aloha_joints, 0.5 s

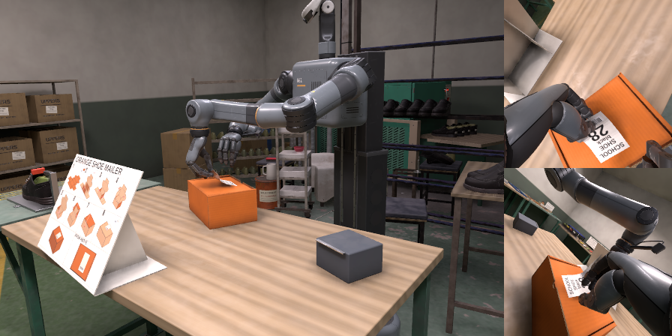R joints -1 67 -40 139 19 -21 27, 431 -77 956, 31 36 -88, 56 68 47, 14, tips 17 31 124, 25 62 125, 6 63 125, -14 62 121. L joints 63 28 -62 88 67 -92 65, 542 -19 941, -57 0 -82, -82 4 57, 0, tips 17 -39 123, 24 -51 124, 6 -52 123, -13 -48 121. Torso joints 696. Base. Camera 983 1285 1239, -41 -89 -21, -90 43 -4
[1.104, 0.486, -1.074, 1.540, 1.167, -1.607, 1.142, 0.00, 0.017, -0.039, 0.123, 0.024, -0.051, 0.124, 0.006, -0.052, 0.123, -0.013, -0.048, 0.121, -0.021, 1.170, -0.701, 2.430, 0.327, -0.371, 0.476, 0.15, 0.017, 0.031, 0.124, 0.025, 0.062, 0.125, 0.006, 0.063, 0.125, -0.014, 0.062, 0.121, 0.696, 0.000, 0.000, 0.000]

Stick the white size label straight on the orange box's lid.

[1.094, 0.463, -1.094, 1.488, 1.146, -1.570, 1.118, 0.00, 0.018, -0.049, 0.119, 0.023, -0.045, 0.122, 0.006, -0.049, 0.122, -0.013, -0.048, 0.121, -0.021, 1.170, -0.701, 2.430, 0.327, -0.371, 0.476, 0.14, 0.017, 0.031, 0.123, 0.025, 0.062, 0.124, 0.006, 0.062, 0.125, -0.014, 0.062, 0.121, 0.696, 0.000, 0.000, 0.000]
